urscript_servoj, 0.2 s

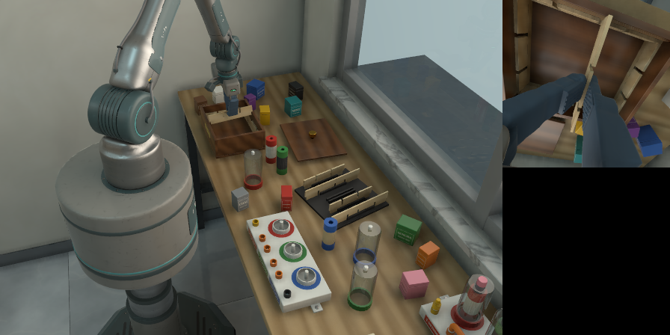R joints -59 42 112 -3 23 50, 299 444 93, 5 4 -100, -21 98 3, 3. Torso joints 217. Base. Camera 249 -1014 1000, 6 78 -62, 100 -9 -1
servoj([-1.0371, 0.7279, 1.9506, -0.0556, 0.4035, 0.8796])
rq_move(248)
set_torso([0.217])
set_base([0.000, 0.000, 0.0000])

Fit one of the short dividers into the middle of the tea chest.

servoj([-1.0257, 0.7416, 1.9325, 0.0117, 0.4327, 0.8077])
rq_move(255)
set_base([0.000, 0.000, -0.0001])
